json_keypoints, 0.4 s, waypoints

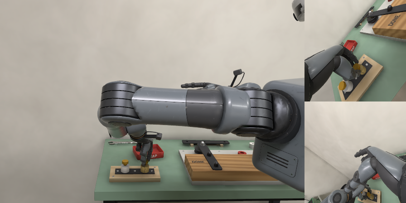R 483 67 356, 37 92 -16, 93 -37 0, 71, tips 17 -13 122, 29 105 124, 6 44 75, -13 40 67. L 554 206 72, 2 0 -100, -69 72 -1, 20, tips 16 -30 123, 25 -67 125, 6 -65 125, -14 -43 57. Base. Camera -294 729 571, 82 -52 -25, -53 -85 5
{"right": {"points": [438.5, -43.3, 375.7, 440.5, 83.5, 356.1, 524.8, 49.6, 356.4], "thumb": [16.8, -13.0, 121.8], "index": [29.0, 104.9, 123.5], "middle": [5.6, 43.8, 74.9], "ring": [-13.1, 40.2, 66.8]}, "left": {"points": [552.1, 205.4, 191.7, 540.5, 220.3, 71.6, 568.1, 191.5, 71.9], "thumb": [16.4, -29.6, 123.2], "index": [25.3, -66.8, 124.6], "middle": [5.6, -65.2, 124.6], "ring": [-13.5, -42.5, 56.6]}, "base": [0.0, 0.0, 0.000]}

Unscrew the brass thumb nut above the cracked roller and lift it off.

{"right": {"points": [438.2, -43.4, 375.8, 440.3, 83.3, 356.2, 524.5, 49.5, 356.5], "thumb": [16.8, -12.7, 121.9], "index": [29.1, 105.0, 123.5], "middle": [5.6, 43.4, 75.1], "ring": [-12.9, 40.2, 66.7]}, "left": {"points": [552.2, 206.6, 191.7, 546.9, 230.7, 71.6, 561.6, 182.3, 71.9], "thumb": [16.4, -23.8, 123.3], "index": [25.4, -72.3, 124.7], "middle": [5.6, -71.0, 124.7], "ring": [-13.5, -41.5, 60.1]}}
